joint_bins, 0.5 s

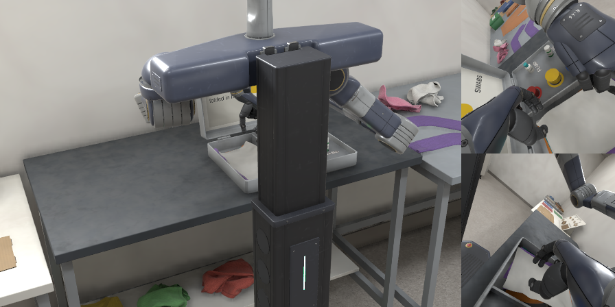R joints 98 47 -98 113 94 -85 -72, 303 -186 91, 1 21 -98, 2 98 21, 29, tips 15 25 124, 24 69 125, 6 69 125, -10 40 66, -21 39 60. L joints -14 71 -71 54 75 -70 -28, 460 -191 103, 0 19 -98, 1 98 19, 30, tips 15 -24 124, 24 -70 125, 6 -70 125, -10 -41 66, -22 -39 59. Torso joints 637. Base. Camera -1145 629 924, 81 -38 -45, -44 -90 -3

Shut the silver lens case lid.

108 145 154 144 134 120 157 89 128 127 128 128 129 128 128 129 128 128 128 128 128 128 128 162 127 130 172 134 124 136 89 128 130 128 128 127 128 128 127 128 128 128 128 128 128 128 126 128 128 128
